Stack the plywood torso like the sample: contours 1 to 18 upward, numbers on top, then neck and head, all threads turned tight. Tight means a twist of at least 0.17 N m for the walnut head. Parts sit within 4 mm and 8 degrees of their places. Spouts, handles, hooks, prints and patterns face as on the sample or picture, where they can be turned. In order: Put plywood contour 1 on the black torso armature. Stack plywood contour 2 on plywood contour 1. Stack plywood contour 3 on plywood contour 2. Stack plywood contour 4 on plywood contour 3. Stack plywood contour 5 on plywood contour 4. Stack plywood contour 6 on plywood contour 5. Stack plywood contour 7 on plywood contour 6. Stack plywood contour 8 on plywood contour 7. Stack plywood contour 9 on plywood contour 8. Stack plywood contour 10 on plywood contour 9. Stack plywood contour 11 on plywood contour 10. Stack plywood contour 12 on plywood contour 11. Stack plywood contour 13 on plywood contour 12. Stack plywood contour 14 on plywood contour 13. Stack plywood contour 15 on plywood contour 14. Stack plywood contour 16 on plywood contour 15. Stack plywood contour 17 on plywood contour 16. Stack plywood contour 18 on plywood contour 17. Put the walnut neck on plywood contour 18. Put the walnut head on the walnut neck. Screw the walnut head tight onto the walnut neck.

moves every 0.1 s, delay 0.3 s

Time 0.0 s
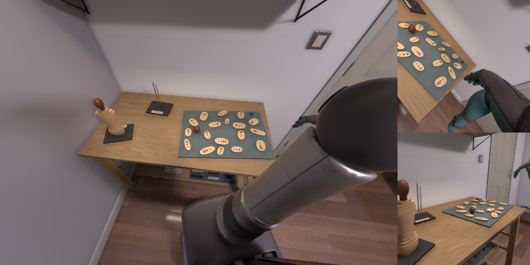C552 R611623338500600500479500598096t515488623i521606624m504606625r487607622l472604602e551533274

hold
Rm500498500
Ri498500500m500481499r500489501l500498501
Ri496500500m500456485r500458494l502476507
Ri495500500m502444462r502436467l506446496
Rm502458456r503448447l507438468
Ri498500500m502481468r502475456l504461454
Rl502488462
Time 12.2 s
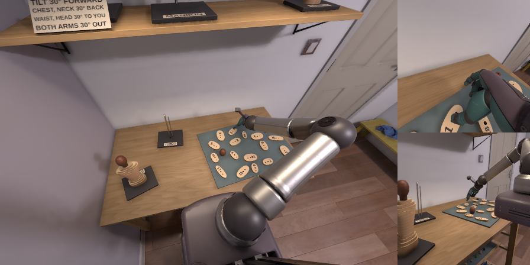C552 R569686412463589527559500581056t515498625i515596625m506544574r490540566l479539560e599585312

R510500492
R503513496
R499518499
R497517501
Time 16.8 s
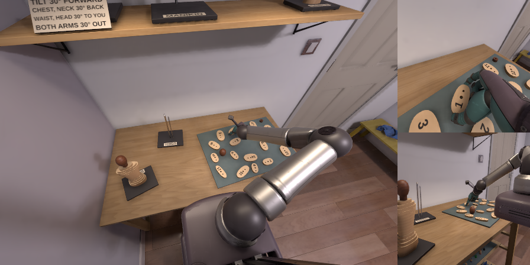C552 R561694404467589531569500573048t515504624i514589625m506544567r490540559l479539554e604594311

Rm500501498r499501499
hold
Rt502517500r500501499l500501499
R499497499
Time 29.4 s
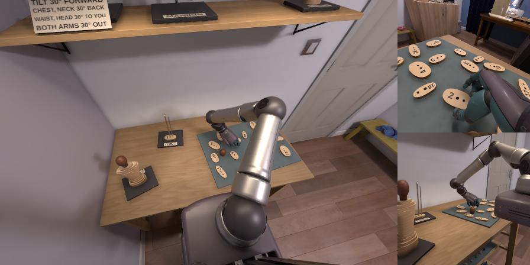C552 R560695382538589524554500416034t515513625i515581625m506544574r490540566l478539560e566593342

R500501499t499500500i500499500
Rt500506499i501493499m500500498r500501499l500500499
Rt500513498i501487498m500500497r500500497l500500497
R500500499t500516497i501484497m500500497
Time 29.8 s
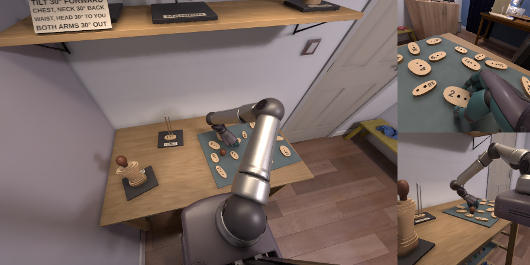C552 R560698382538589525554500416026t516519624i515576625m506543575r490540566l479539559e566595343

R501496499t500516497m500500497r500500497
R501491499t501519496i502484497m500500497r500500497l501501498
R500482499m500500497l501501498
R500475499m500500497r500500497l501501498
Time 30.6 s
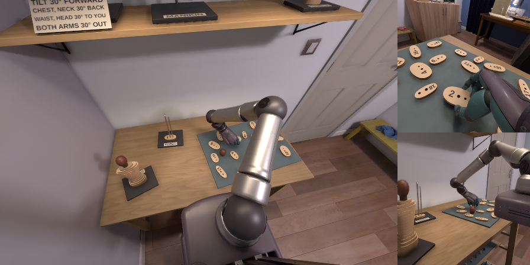C552 R560692382538589525554501416023t515520624i516574625m506544568r490540560l479540554e566590341

Rm500501498l500501499
Rr499501499
R500498499
R497491500500499500500
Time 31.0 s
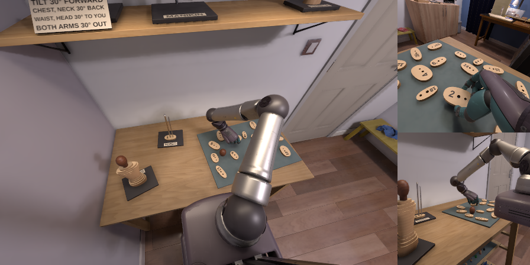C552 R560691382538589525554500416024t515520624i515574626m506544564r490541557l479541552e566589341

R493483501500497500500
R485474502500491500500
R478468502500485500500e492478493
R474467503500480499500e491476492
R472469504500477499500
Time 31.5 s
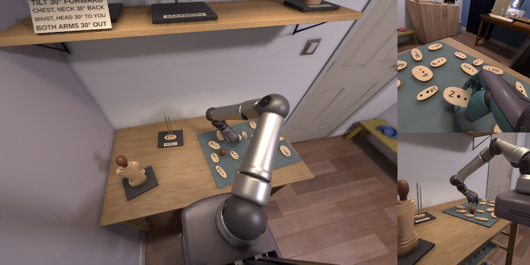C552 R559689382538589525555500416025t515520624i515574626m506545564r490542557l478541552e566588340

R471473504500476499500
R471476504500475500500
R472478504500475500500
R473480504501475500500
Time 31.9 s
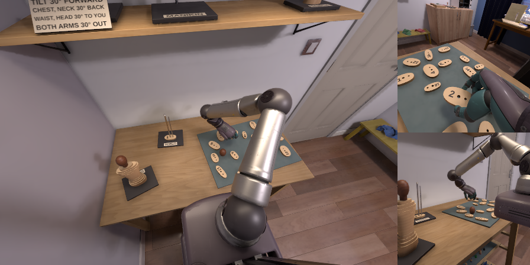C552 R551678384532589533572500431025t515520624i515574626m506545564r490542557l478541552e563579337

R474481504501476500500
R475482504501476500500
R475483504500476500500
R475483504500475500500
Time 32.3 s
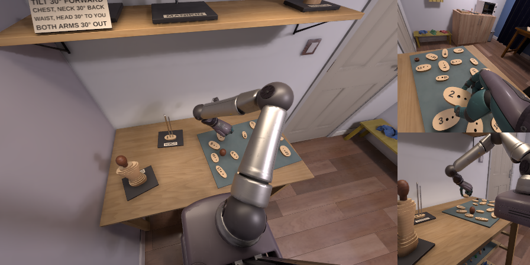C552 R542672385523589540587500450025t515520624i515574626m506545564r490542557l478541552e560574335

R476484504500475500500
R477484504501475500500e501487489
R477485504501476500500e503488489
R477485504501476500500e503489489
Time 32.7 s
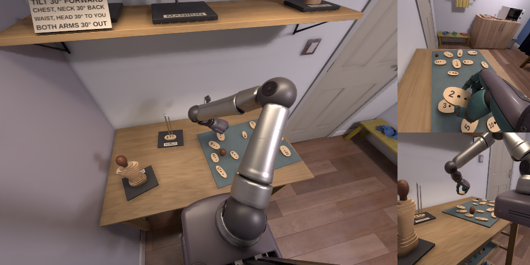C552 R534666387512589545597500475025t515520624i515574626m506545564r490542557l478541552e558568332

R477485504500476500500e504489489
R477485504500476500500
R478485505501475500500
R477486505501475500500
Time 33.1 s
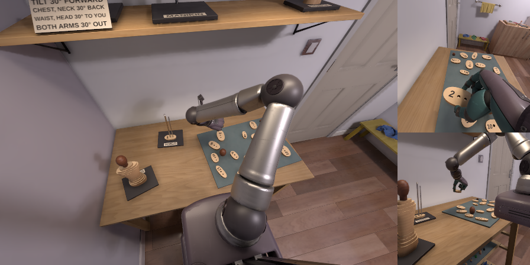C552 R526661389499588547600500502025t515520624i515574626m506545564r490542557l478541552e559564328

R478486505501475500500
R477486505500476500500
R477486505500476500500
R477485505500476500500
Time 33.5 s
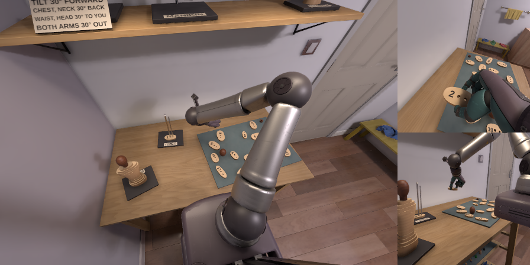C552 R517657391485588545595500532025t515520624i515574626m506545564r490542557l478541552e561559323

R477485505501475501500
R477485505501475501500e513497489
R477485505501475501500e513499491
R476485506501475500500e512500493
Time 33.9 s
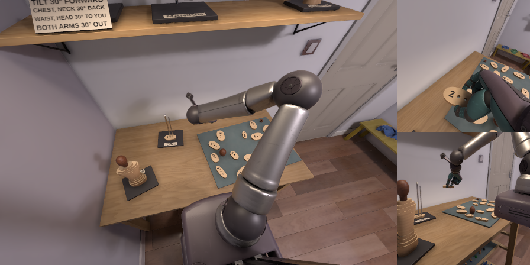C552 R510653392476588540585499553025t515520624i515574626m506545564r490542557l478541552e562557320

R475485506500476500500e510501494
R474485506500476500500
R474486506500476501500
R473486507500475501500
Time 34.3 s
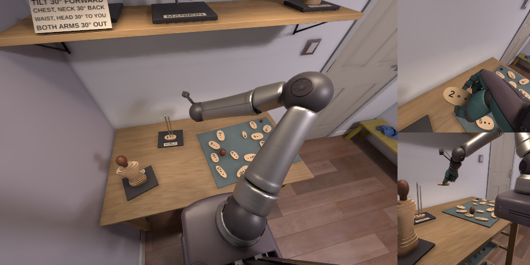C552 R501648394464588531565499576025t515520624i515574626m506545564r490542557l478541552e567556317

R472486507501475501500
R471485508501475501500
R469486508501476501500
R467486508501476501500
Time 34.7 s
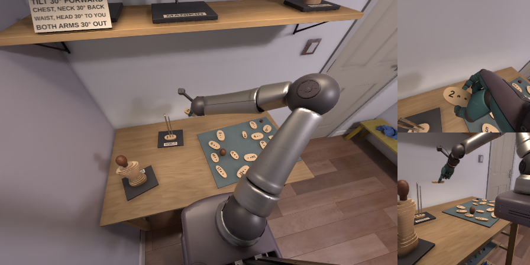C552 R492643396457588520542500591025t515520624i515574626m506545564r490542557l478541552e569557316

R463488508500476501500
R461490507500476501500
R458494504500477500500
R460498501501480500500
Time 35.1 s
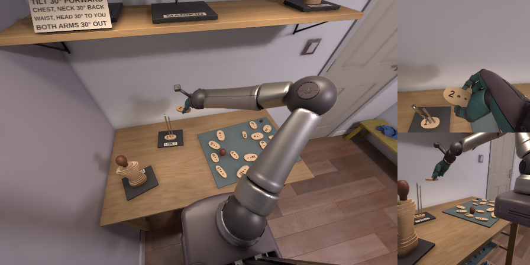C552 R483640398453588510520500598025t515520624i515574626m506545564r490542557l478541552e570560319

R466501498501486500500
R476502496
R486501496
hold
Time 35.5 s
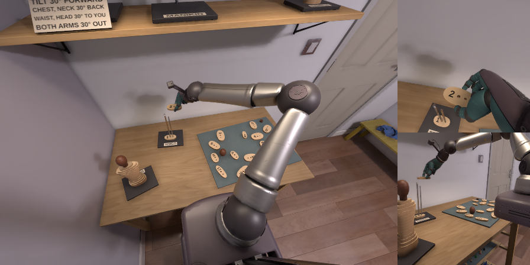C552 R469638400452588497492500600025t515520624i515574626m506545564r490542557l478541552e569569328

hold
hold
hold
hold
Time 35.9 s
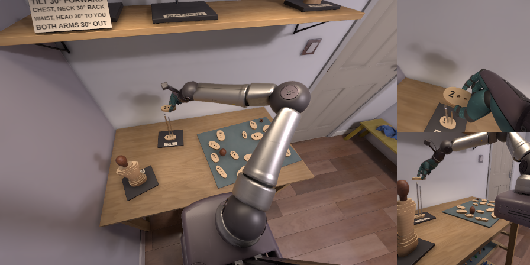C552 R464638399452588495488499599025t515520624i515574626m506545564r490542557l478541552e567570330

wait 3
R499499495
R496500491
R492501487
R489502484
R489502484
R490503486
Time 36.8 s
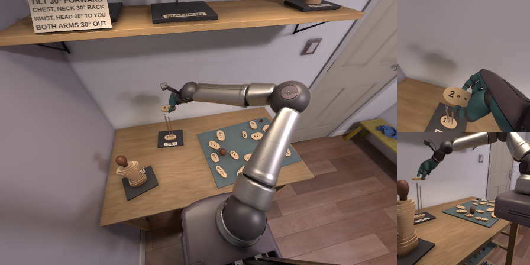C552 R463638397452588495488499599025t515520624i515574626m506545564r490542557l478541552e566569329

R493504490
R496505493499500500500
R498506496498500500500
R500507498497500500500
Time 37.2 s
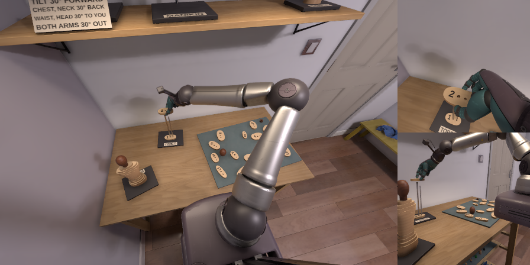C552 R460639393452588495488499599025t515520624i515574626m506545564r490542557l478541552e564567329

R500508500496500500500
R501508501496500500500
R501509501
R501509500
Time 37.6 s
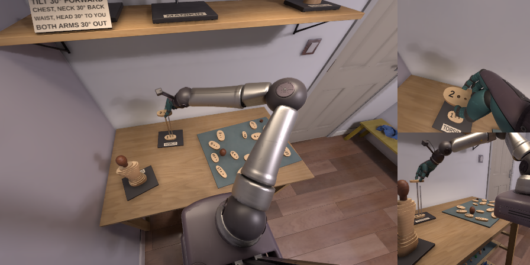C552 R459641392452587493488501599025t515520624i515574626m506545564r490542557l478541552e563568330

R501510499502500500500
R501510498505500500500
R500512497505500500500
R500514497504500500500
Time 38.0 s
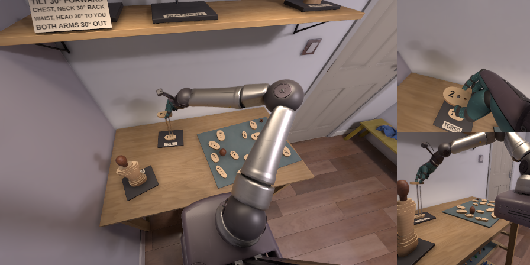C552 R459644392452587490488504599025t515519624i515574626m506545564r490542557l478541552e563570331

R500522498
R500530498e499517513
R500545498e500530520
R501557499e502543525
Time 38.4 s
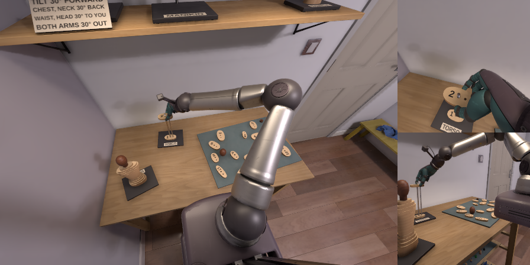C552 R459648392452588494488500599025t515519624i515574626m506545564r490542557l478541552e562569332

R501566499e503553527
R501569499e504560526
R500570498e504565523
R500568498t499508499r500501500
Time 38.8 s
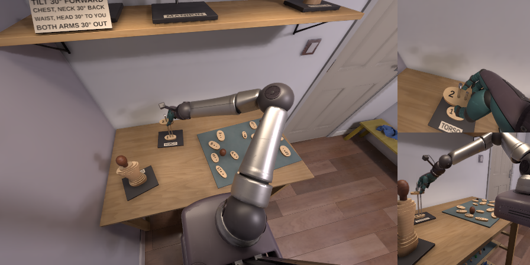C552 R458661392452588495488499599025t515519624i515574626m506545564r490542557l478541552e562577337

R500555498
R500538499t500506499i501494499
R501522499t501502500i501498500
R501512499t501499500i500501500r500499500
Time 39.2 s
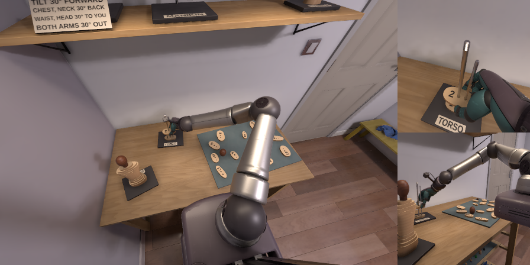C552 R458686392452588495488500599025t514519624i515574626m506545564r490542557l478541552e563600345

Rt501497500i500503500
Rt500495500i499505500
Rt500486500i500514500m500499505r500500503l500498502
Rt500488500i500512500m500499507r500500504l500498505
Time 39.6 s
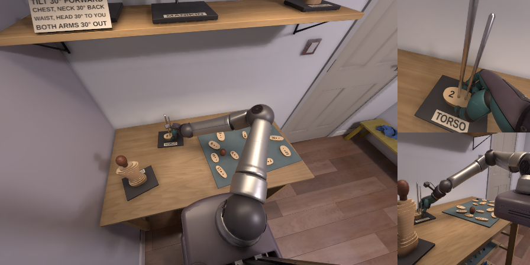C552 R458693392452588495488499599026t515519624i515575626m506545564r490542557l478541552e563605346

Rt500492500i500507500m500499507r500499503
Rm500500505r500498504
Rm500500504r500498503l501500502
Rr500499503
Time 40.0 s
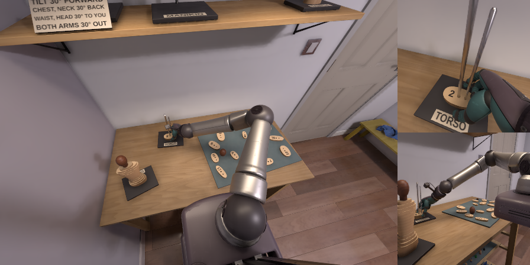C552 R458694392452588495488499599043t515507625i515587626m506544568r490541560l478539554e563606346

R502498499r500500502l501500502
R508494499500502500500
R517488499500505500500r500501501l500500502
R529480497500511500500r500501501e524490489
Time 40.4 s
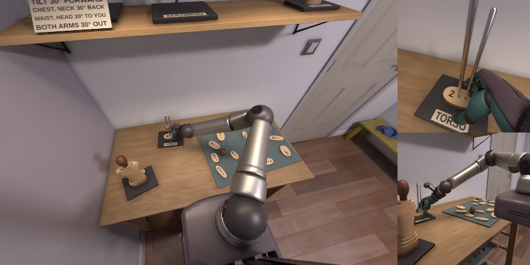C552 R458694392452588495488499599046t515505624i515588626m506543574r490539564l479539558e563606346

R539475495500516500500r500501501
R544477494500520500500
R546483495500522500500t500504500i500498500
R545489495500523499500e523496487
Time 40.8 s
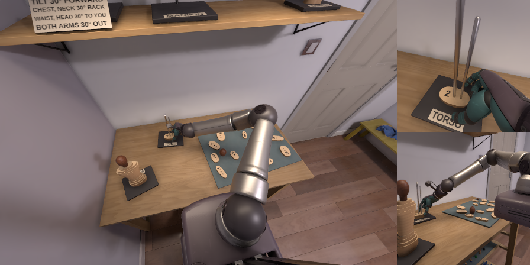C552 R463691392452588497493499600046t515505624i515588626m506543574r490540565l479539559e566604345

R544492495500523499500i500498500e521499488
R542494495500524499500t500499500i500502500
R541495495500524500500t501504500i501497500l500500499
R539495495500524500500t500501500i500498500l501500500
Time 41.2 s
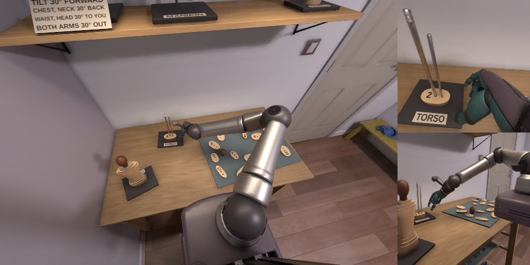C552 R477685391453588508516499599042t515508624i515587626m506543574r490540566l479539560e575601340

R539495495500523499500t500505500i500496500l500500499
R538495495500523499500t500499500i500499500l501500500e508498494
R538495495500523499500t500506500i500495500m500500499r500500499e508499494
R538495495499524499500t500498500i500500499m500500501r500500501e507500495
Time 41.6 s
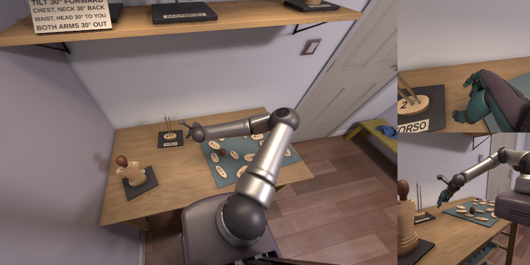C552 R490684390457588520541500591039t515510624i515585626m506543574r490540566l479539559e580601337

R538495495499524499500
R537495494499524500500i500503500m500500501
R538496495500523500500
R539496495500523500500
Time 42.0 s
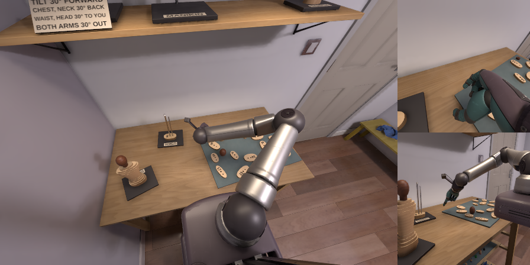C552 R504682389465588531566500575035t515512625i515582625m506543574r490540566l479539559e584599334

R541497495500524499500r500500499e509501494
R543498496499524499500e510502493
R545500496499524499500e512504492
R547504497499523500500e513504490
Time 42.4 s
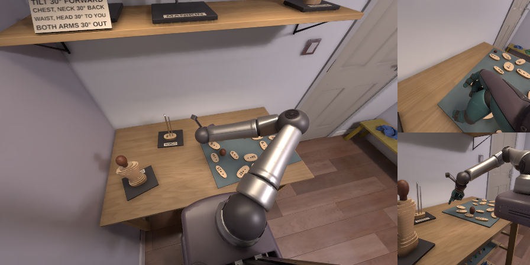C552 R515681388472588538581500559039t515509625i515585626m506543575r490540567l479539559e585599333

R547508498500522500500e514506490
R539512500500518500500e511508493
R528514502500513499500e506511498
R516514502e502510501
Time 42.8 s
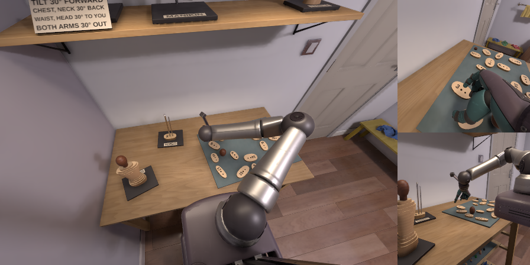C552 R529681387483589543593500536040t515509624i515584626m506543575r490540566l479539559e589600330

R507511502
R503506501
R501503500500501500500
hold
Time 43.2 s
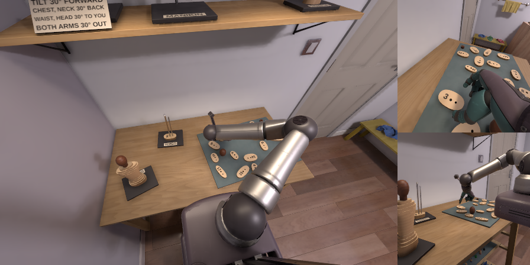C552 R540685388491589545598500520040t515509624i515584626m506543575r490540566l479539559e592603328

hold
hold
hold
hold
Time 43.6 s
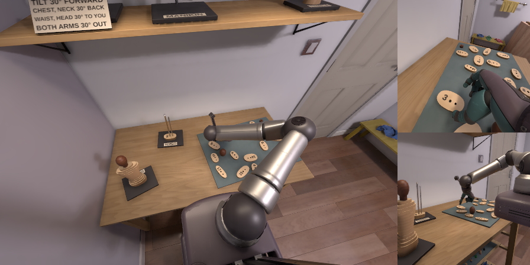C552 R541687388492589545598500518040t515509624i515584626m506543575r490540566l479539559e592604329

R499499499
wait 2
R498506505
R497513511
R496519514
R497521514
R498520510
R499517506t500505500i500495500
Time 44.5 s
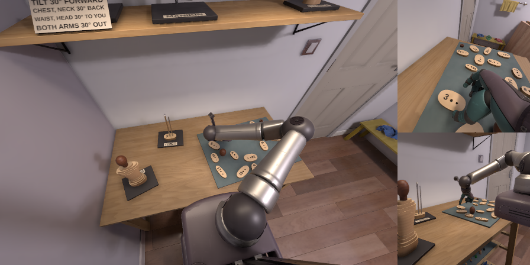C552 R540689390492589545598500518040t515509624i515584626m506543575r490540566l479539559e591605330

R499513502t500511500i500489500
R499510500t500511500i500489500
Rt500503500i500497500m500500499
Rt500506499i501493499m500500497r500500498l500501499
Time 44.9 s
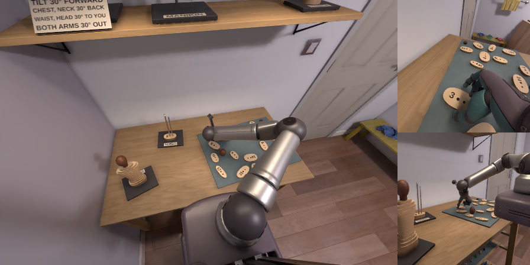C552 R540696394492589545598500518036t515511625i515582626m506543575r490540566l479539559e588610333

Rt501513497i502486497r500500497l500500497
Rt501516497i502484497m500500497
Rt501519497i502483497m500500497r500500497l501500497
Rm500500497r500500497
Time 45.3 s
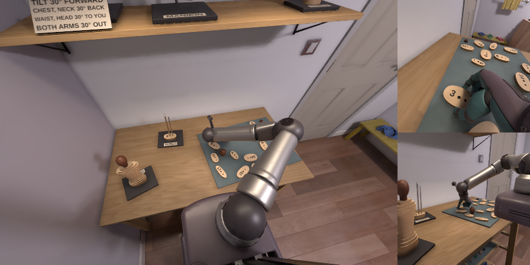C552 R539698394492589545598500518029t515516624i515577626m506543573r490540565l479539559e587611334

R500496500m500500497l501501498
R500491500m500500497r500500497l500500498e504497497
R500482500e504492496
R500475499i501482497m500500497r500501497l500500498e506488494
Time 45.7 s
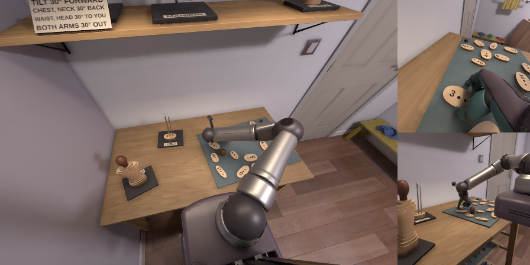C552 R539698394492589545598500518028t516516624i516576625m506543570r490540562l479539556e587611334

R500479499e503488496
Rm500500497l500501498
R500494499i502482496m500501498r499501498
hold
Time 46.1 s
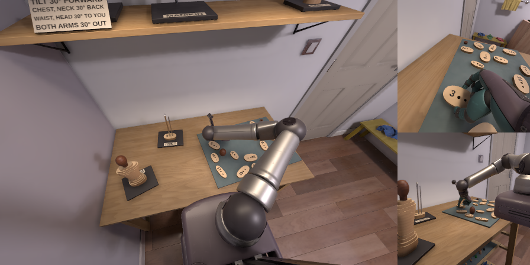C552 R540692394492589545598500518028t515517624i515576626m506543566r490540558l479540553e589607332

hold
Rm500501499r500502499l500501499
R499498499
R497491500500499500500
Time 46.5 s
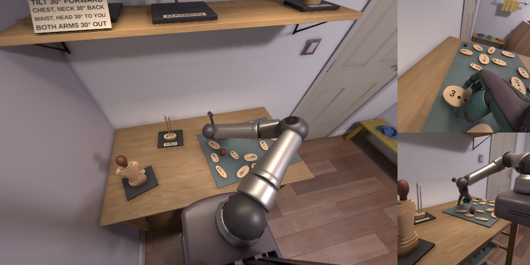C552 R540690394492589545598500518028t515517624i515576625m506544564r490541557l479541551e589606332

R492481500500496500500
R484468501500490500500
R476459502500484500500e500473493
R470457503500480500500e501474492
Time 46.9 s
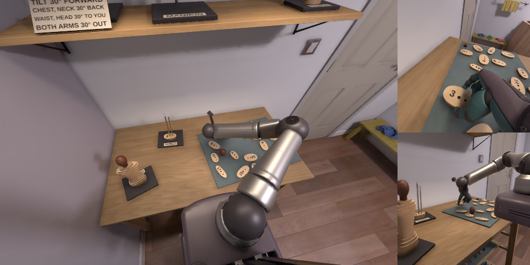C552 R539688394491589545598500519029t515517624i515576625m506545563r490543556l478542551e589605332

R467459504500477501500
R466463504501476501500
R466466504501476501500
R467469504501476500500
